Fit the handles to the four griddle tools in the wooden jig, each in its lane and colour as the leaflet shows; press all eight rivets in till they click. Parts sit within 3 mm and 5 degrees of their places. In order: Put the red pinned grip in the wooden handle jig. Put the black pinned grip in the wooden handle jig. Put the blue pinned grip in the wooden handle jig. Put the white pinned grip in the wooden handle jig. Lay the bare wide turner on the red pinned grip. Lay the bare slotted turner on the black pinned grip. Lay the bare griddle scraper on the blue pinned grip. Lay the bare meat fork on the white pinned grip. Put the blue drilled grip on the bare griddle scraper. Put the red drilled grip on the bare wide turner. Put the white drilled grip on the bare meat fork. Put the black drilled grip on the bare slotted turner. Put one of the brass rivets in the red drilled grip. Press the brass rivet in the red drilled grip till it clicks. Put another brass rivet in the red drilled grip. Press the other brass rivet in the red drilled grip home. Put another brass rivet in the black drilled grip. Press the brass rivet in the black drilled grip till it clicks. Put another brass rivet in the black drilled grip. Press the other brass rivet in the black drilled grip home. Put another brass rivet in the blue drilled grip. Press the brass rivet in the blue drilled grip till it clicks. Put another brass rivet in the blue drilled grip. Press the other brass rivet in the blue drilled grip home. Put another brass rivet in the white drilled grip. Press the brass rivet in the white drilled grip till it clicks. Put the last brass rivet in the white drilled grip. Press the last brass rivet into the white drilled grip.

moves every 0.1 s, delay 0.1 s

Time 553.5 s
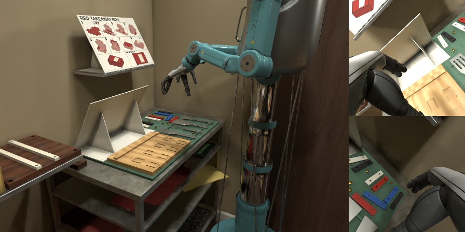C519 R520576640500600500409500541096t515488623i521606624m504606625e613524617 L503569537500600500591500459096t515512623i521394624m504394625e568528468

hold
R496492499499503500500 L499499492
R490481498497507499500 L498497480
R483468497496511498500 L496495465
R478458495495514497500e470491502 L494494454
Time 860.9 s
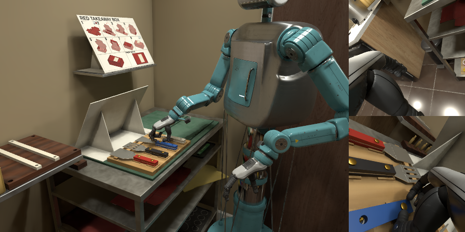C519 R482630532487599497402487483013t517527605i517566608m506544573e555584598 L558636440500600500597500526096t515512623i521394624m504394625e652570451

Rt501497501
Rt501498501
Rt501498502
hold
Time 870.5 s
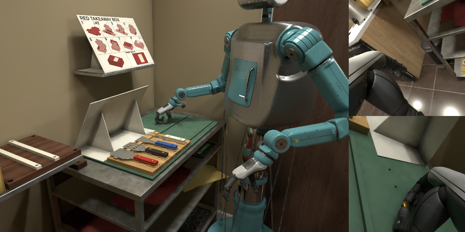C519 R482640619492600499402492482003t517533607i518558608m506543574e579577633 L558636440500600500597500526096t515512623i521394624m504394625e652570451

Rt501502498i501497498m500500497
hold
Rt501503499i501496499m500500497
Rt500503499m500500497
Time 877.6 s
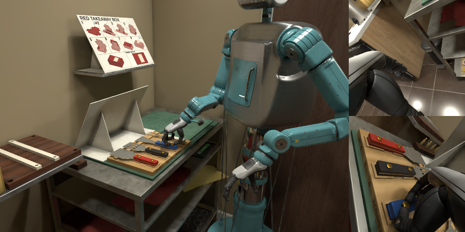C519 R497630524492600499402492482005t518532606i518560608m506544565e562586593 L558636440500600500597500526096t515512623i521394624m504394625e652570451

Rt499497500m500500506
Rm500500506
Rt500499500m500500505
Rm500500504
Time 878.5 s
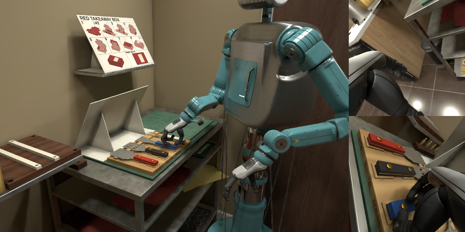C519 R497630524492600499402492482011t517528606i517566608m506543574e562586593 L558636440500600500597500526096t515512623i521394624m504394625e652570451

R499490500500500494500t501505500i501494500e485496500
hold
R500499500t500503500i501494500
Ri501494500
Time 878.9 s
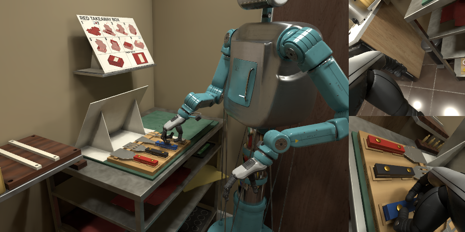C519 R497627524500600500402500482006t518531607i518562608m506543574e557585593 L558636440500600500597500526096t515512623i521394624m504394625e652570451

Rt500501500i501494500
Rt500502500i501494500
Rt500503499i500495499
Rt500504499
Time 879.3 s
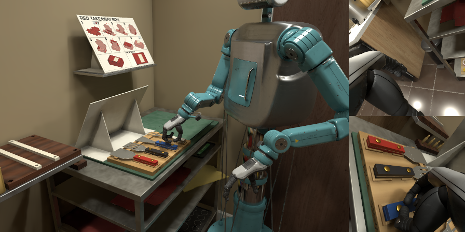C519 R497627524500600500402500482000t518534607i519554609m506543574e557585592 L558636440500600500597500526096t515512623i521394624m504394625e652570451

Rt500504500
R500501500t500504500
R501505501t500504500
R503508501t500504500
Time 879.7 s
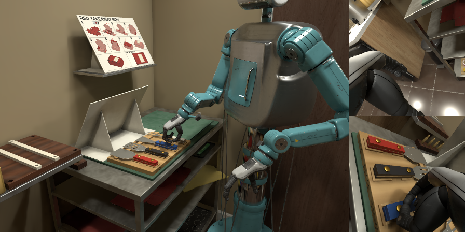C519 R497627524500600500402500482000t518538607i519552608m506543574e557585592 L558636440500600500597500526096t515512623i521394624m504394625e652570451

R502508501t500501499i500499499
R501506500t500501499i500497499m500500498
R500506500m500500497
R501507500t501507496i501493496m500500497
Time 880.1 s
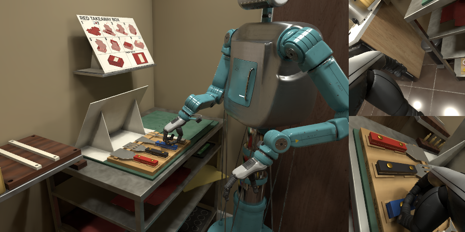C519 R498630524500600499402500482000t518540606i519552607m506543573e558585593 L558636440500600500597500526096t515512623i521394624m504394625e652570451

R501507500501500499500t502512493i503489493m500500497
Rt502514492i503488492m500500497
Rm500500497
Rm500500497
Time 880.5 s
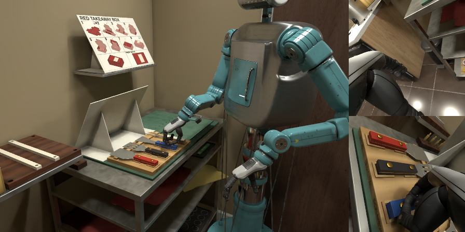C519 R497630524500600500402500482000t518540605i519550606m506543569e558585593 L559636440500600500597500526096t515512623i521394624m504394625e652570451

Rm500500497
Rm500500497
R502504501m500500497
R503493504
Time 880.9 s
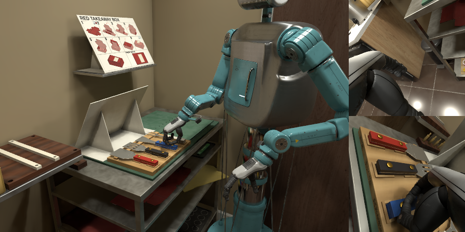C519 R497630524500600500402500482000t518540605i519551606m507544565e558585593 L559636440500600500597500526096t515512623i521394624m504394625e652570451

R505482508t502513493e496499510
R505478511500504501500t501507495i501494495m500500502e495498511
R505483512500508501500t500497500i499505499m500500506e496498509
R506490513500513501500t500490502i498513501e498499506
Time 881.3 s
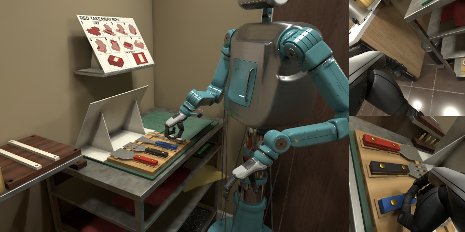C519 R500624528499600500401499486000t518541605i522550606m507543565e557585596 L558636440500600500597500526096t515512623i521394624m504394625e652570451

R506494514501517501500t500489503i496513502m500500506e504501500
R507497516501519501500t500491502m500500506e510503496
R507499517501519501500t500496499i499503500
R508500517501519501500t500499499i499501500
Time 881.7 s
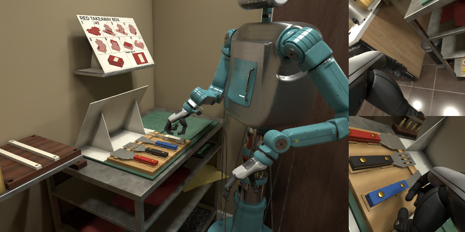C519 R502621534498600501401498511008t518530607i518563608m507543573e559585597 L558636440500600500597500526096t515512623i521394624m504394625e652570451

R508500517501519501500
R508501518501519501500
R507501518501519502500
R507502517501518502500
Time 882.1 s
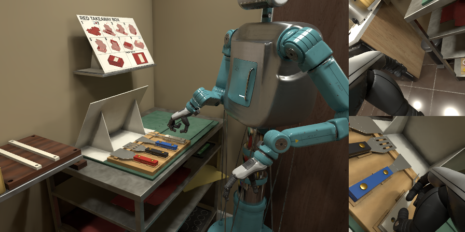C519 R505621542497600502408496538008t518530606i518564608m507543575e565587595 L558636440500600500597500526096t515512623i521394624m504394625e652570451

R507504516501518501500
R507505516500518501500
R508508517501516501500
R510517523501514501500e511501508
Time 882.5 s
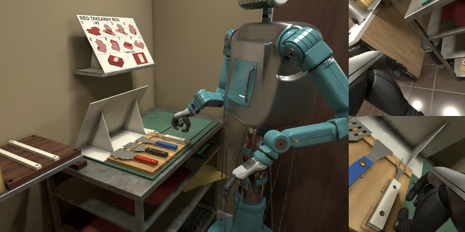C519 R508623548495600503419494559008t518530606i518564608m507543575e570587593 L558636440500600500597500526096t515512623i521394624m504394625e652570451

R512525528501512501500
R510525526501510500500
R508521520501507500500
R505512510500504500500
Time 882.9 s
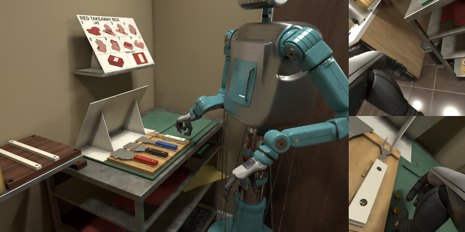C519 R513632560495600506433493574008t518530606i518564608m507543575e575588597 L558636440500600500597500526096t515512623i521394624m504394625e652570451

hold
R500501500500500500500
hold
R500501499
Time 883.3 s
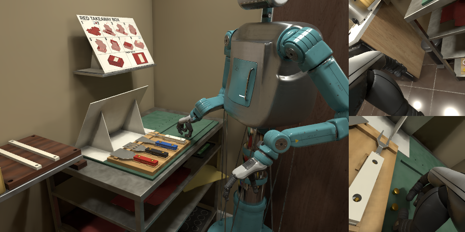C519 R513635562495600506434493575008t518530606i518564608m507543575e577588598 L558636440500600500597500526096t515512623i521394624m504394625e652570451

R498504497
R496509495500499501500
R497511496
R499510498
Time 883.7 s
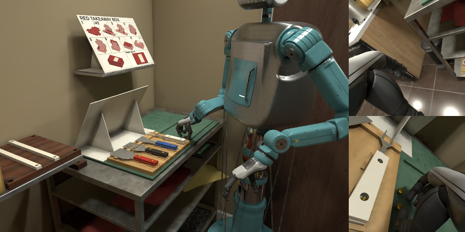C519 R512637560495600506434492575008t518530606i518564608m507543575e577588597 L558636440500600500597500526096t515512623i521394624m504394625e652570451

hold
hold
R499500500
hold
hold
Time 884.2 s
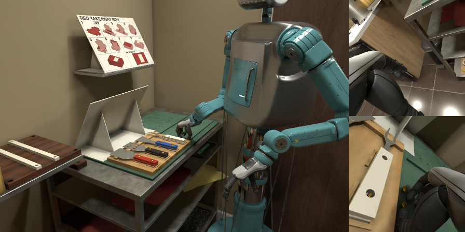C519 R512639560494600506434492575008t518530606i518564608m507543575e577588596 L558636440500600500597500526096t515512623i521394624m504394625e652570451

R500502501
R500503501t500503500i500497500
Rt500505500i501495500
hold
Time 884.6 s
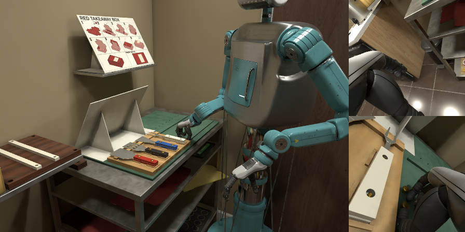C519 R512640560494600506434492575008t518530607i518563608m507543575e576588596 L558636440500600500597500526096t515512623i521394624m504394625e652570451

Ri501495500
Rt500498500i500499500
Rt500499499i500498499m500500498
Rt500501498i500498498m500500497
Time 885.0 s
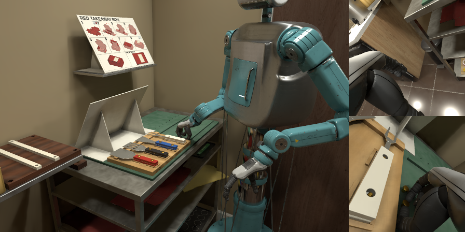C519 R512640560494600506434492575003t517534607i519559608m507543575e577588596 L558636440500600500597500526096t515512623i521394624m504394625e652570451

Rt500503498i500497498m500500497
Rm500500497
Rm500500497
Rm500500497
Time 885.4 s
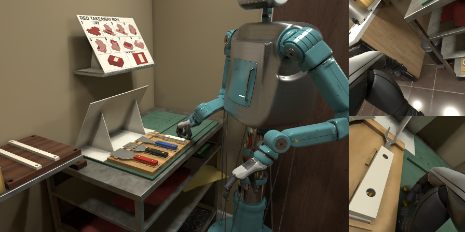C519 R512640560494600506434492575002t517534605i518558607m507543571e577588596 L558636440500600500597500526096t515512623i521394624m504394625e652570451

Ri501497499m500500497
R500501500t501502499m500500497
Rt500502500
R500501500t500501500i500499500m500500501
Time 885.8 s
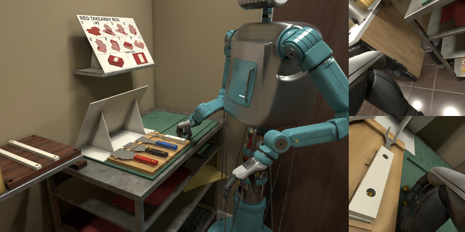C519 R512640560494600506434492575001t518534605i519558607m507543567e577588596 L558636440500600500597500526096t515512623i521394624m504394625e652570451

Rt500499500i500501500m500500502
Rt500498500i499502500
Rt500497500i499502500
Rt500497500i499503500
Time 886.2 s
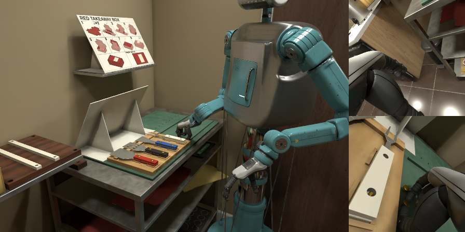C519 R512640560494600506434492575003t518533606i519559608m507543568e577588596 L558636440500600500597500526096t515512623i521394624m504394625e652570451

Rt499496501i499505500m500500501
Rm500500503
Rt500498500i500504500m500500504
Ri500502500m500500504
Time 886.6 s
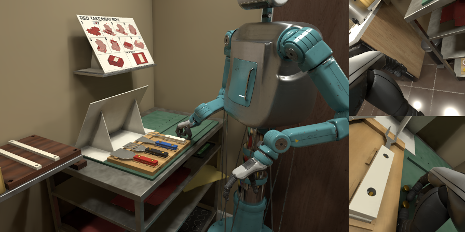C519 R512640560494600506434492575010t517529606i518564608m507543570e577588596 L558636440500600500597500526096t515512623i521394624m504394625e652570451

R500499500
R500496500t500499500
R500493500
R500495500
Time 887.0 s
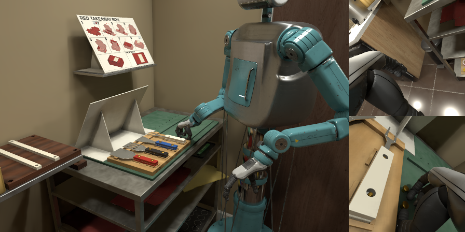C519 R512640560494600506434492575011t517528606i518566608m507543573e577588596 L558636440500600500597500526096t515512623i521394624m504394625e652570451

Rm499500501
hold
hold
R503493502i500499500
R505486503500501499500t500503500i500497499m500500498
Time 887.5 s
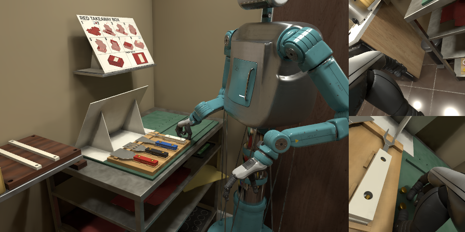C519 R512638560494600506434492575012t517528606i518566608m506543574e577588597 L558636440500600500597500526096t515512623i521394624m504394625e652570451

R504490502t500500501i500499500m501500500
R502497501500500500500t500503499i500498499m500500499
Rt500501500i500500501m500500501
Ri500498500
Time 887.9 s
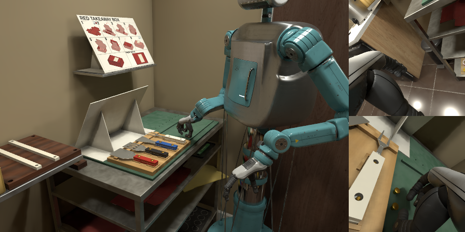C519 R514635561495600506434493575010t517529606i518564607m506543573e578588597 L558636440500600500597500526096t515512623i521394624m504394625e652570451

R499500499t500502499i500497499m500500497
R497504497t500500501i500499500m500500501
R495508495i500501500
R496509496t500499501
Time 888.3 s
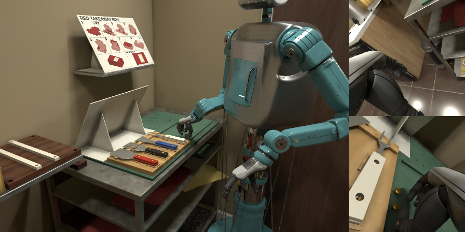C519 R513635561495600506434492575007t517531606i518562607m506543572e577588597 L558636440500600500597500526096t515512623i521394624m504394625e652570451

R498509498m500501501e495500499
hold
R500502500
hold
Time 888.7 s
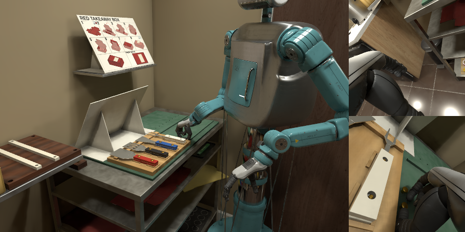C519 R512639559495600506434492575008t517530607i518564608m506543574e576588596 L558636440500600500597500526096t515512623i521394624m504394625e652570451

hold
R500502501
R501503501t500503500i500497500
Rt500505500i500495500
hold
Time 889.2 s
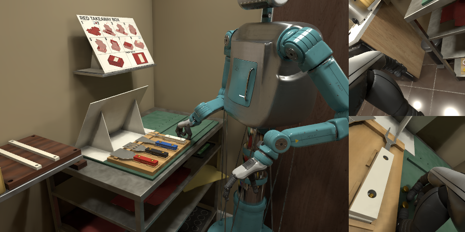C519 R512639560495600506434492575008t517531607i518564608m506544574e576588596 L558636440500600500597500526096t515512623i521394624m504394625e652570451

Ri500495500
Ri500495500
Rt500498499i500499499
Rt501500498i501498498m500500497
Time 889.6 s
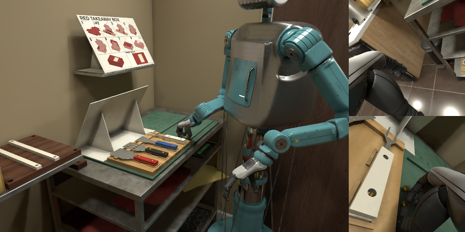C519 R512640560495600506434492575002t517534607i518559608m506544574e576588596 L558636440500600500597500526096t515512623i521394624m504394625e652570451

hold
Rt501503498i501497499m500500497
Ri500498500m500500497
Rt500502500m500500497
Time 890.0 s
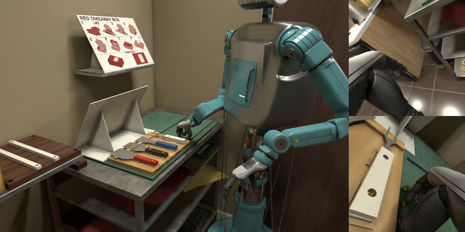C519 R512640560495600506434492575002t518534605i519558607m506544572e576588596 L558636440500600500597500526096t515512623i521394624m504394625e652570451

Rt500502500i500497499m500500497
Rt500503500m500500497
Rt500502499
Rt500501500i500499500m500500501
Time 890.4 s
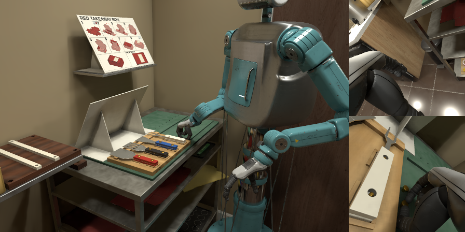C519 R512640560495600506434492575001t518534606i519558608m506544568e576588596 L558636440500600500597500526096t515512623i521394624m504394625e652570451

Rt500499499i500501500
Rt500498500i500502500
Rt500497501i500503500
Rt500497501i500503500
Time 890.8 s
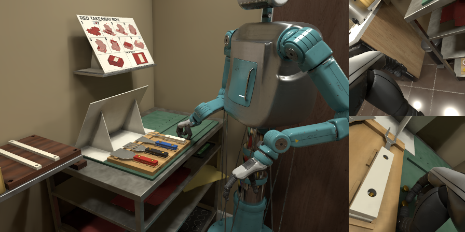C519 R512640560495600506434492575003t518533606i518559608m506544569e576588596 L558636440500600500597500526096t515512623i521394624m504394625e652570451

Rt500497500i499505500m500500501
Rm500500503
Rm500500504
Rm500500504
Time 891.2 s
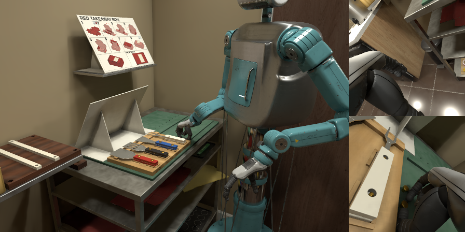C519 R512640560495600506434492575009t518530606i518564608m506544570e576588596 L558636440500600500597500526096t515512623i521394624m504394625e652570451

Rm500500502
R500498500m500500502
R500496500m500500501
R500499500
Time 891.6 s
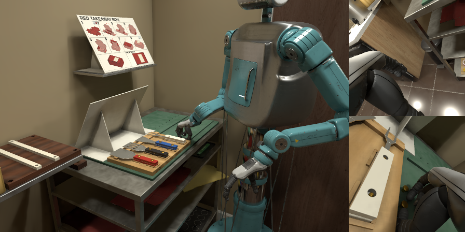C519 R512639560495600506434492575010t518529606i517565608m506544573e576588596 L558636440500600500597500526096t515512623i521394624m504394625e652570451

R500503501
R500504500
hold
hold
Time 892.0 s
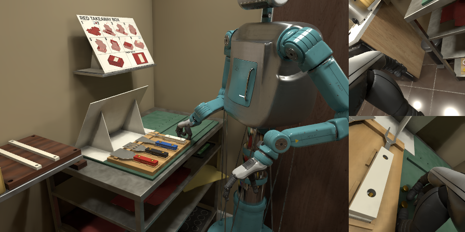C519 R512639560495600506434492575010t518529606i517565608m506543574e576588596 L558636440500600500597500526096t515512623i521394624m504394625e652570451

R500500500t500502501i501497500
Rt500505500i501495500
hold
Ri500495500
Ri500495500
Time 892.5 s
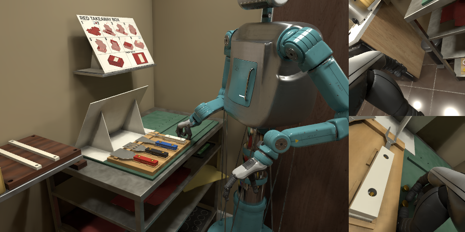C519 R512640560495600506434492575005t518532606i518562608m506543574e576588596 L558636440500600500597500526096t515512623i521394624m504394625e652570451

Rt500501500i501495500
Rt500499500i500499499
Rt500501499i500499498m500500497
hold
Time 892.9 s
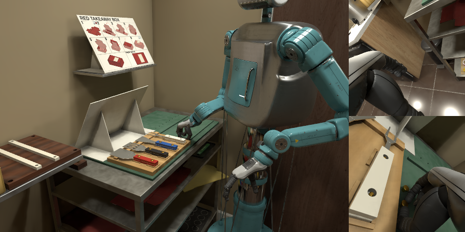C519 R512640560495600506434492575002t518533607i519558609m506543574e576588596 L558636440500600500597500526096t515512623i521394624m504394625e652570451

Rt500504498i500496499m500500497
Rm500500497
Rm500500497
Rt500502499i500498499m500500497
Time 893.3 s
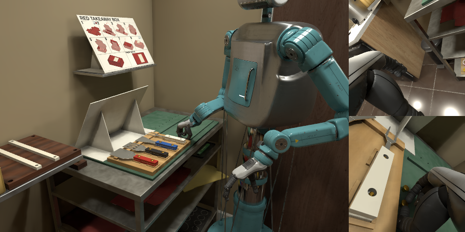C519 R512640560495600506434492575001t518534606i518557608m506544571e576588596 L558636440500600500597500526096t515512623i521394624m504394625e652570451

R499499500t500501500
R499495500
R497487499
R493475497
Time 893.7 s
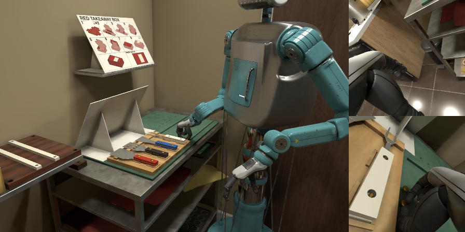C519 R512639560495600506434492575001t518534606i518557608m507544568e576588596 L558636440500600500597500526096t515512623i521394624m504394625e652570451

R489465495
R487466494
R487473494501499500500
R491484496502493499500e486498502
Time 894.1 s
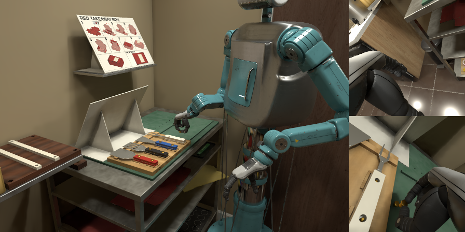C519 R509628558495600505434492575001t518534606i518557608m507544568e572588594 L558636440500600500597500526096t515512623i521394624m504394625e652570451

R494493497503487498500
R495497498504483498500
R495498498504482498500
R495499497504481498500
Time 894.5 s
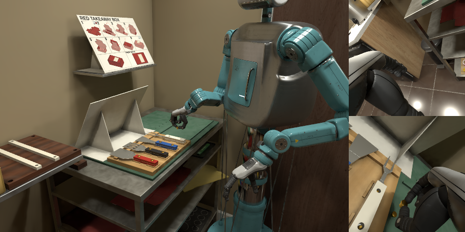C519 R505622556496600509423491563001t518534606i518557608m507544568e568587596 L558636440500600500597500526096t515512623i521394624m504394625e652570451

R495499497504481498500
R495500497504482498500
R494500497504482498500
R494500497504482498500
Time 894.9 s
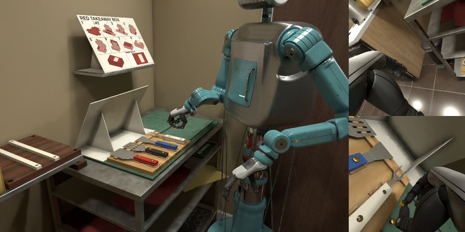C519 R503621555495599514408490538001t518534606i518557608m507544568e565586602 L558636440500600500597500526096t515512623i521394624m504394625e652570451

R494501497504482498500e488495516
R494502498504482498500
R494502498504482498500
R493503496504483499500
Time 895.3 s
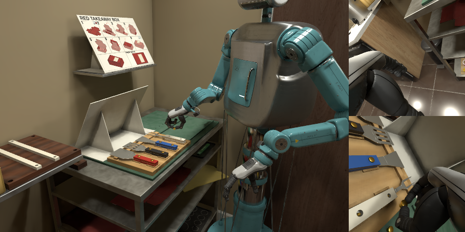C519 R500621554494598519401491515001t518534606i518557608m507544568e560584608 L558636440500600500597500526096t515512623i521394624m504394625e652570451

R490506495504485499500
R486511494503486500500
R485513493502487500500
R490509496502492500500
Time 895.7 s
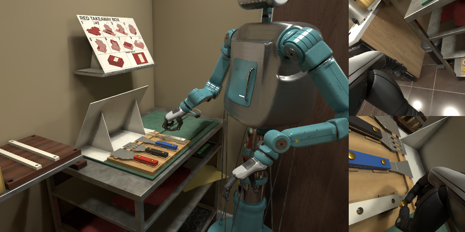C519 R497624553491597523401493490001t518534606i518557608m507544568e556582611 L558636440500600500597500526096t515512623i521394624m504394625e652570451

hold
hold
hold
R500504501498500500500
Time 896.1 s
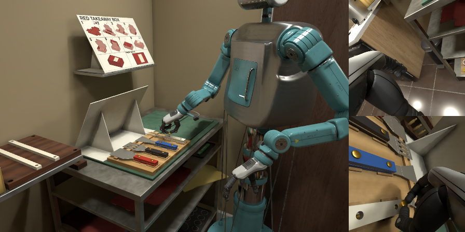C519 R493627551488596524402493480001t518534606i518557608m507544568e554581611 L558636440500600500597500526096t515512623i521394624m504394625e652570451

R500507502497500500500
R500506502
R500502500
hold
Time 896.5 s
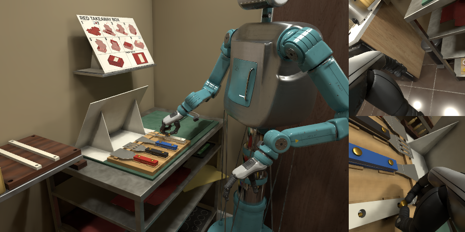C519 R493629552488597522402492481001t518534606i518557608m507544568e555581612 L558636440500600500597500526096t515512623i521394624m504394625e652570451

hold
R500501500
R501502499501499500500
R501502499
hold
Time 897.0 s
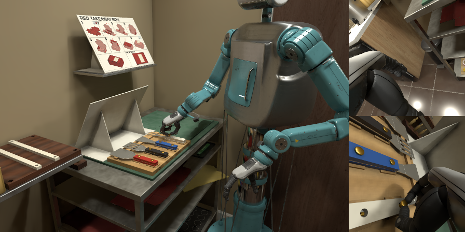C519 R493629551488597523402493480001t518534606i518557608m507544568e555581612 L558636440500600500597500526096t515512623i521394624m504394625e652570451

hold
R500500499499500500500
R500501499496500499500
R500501500492500498500
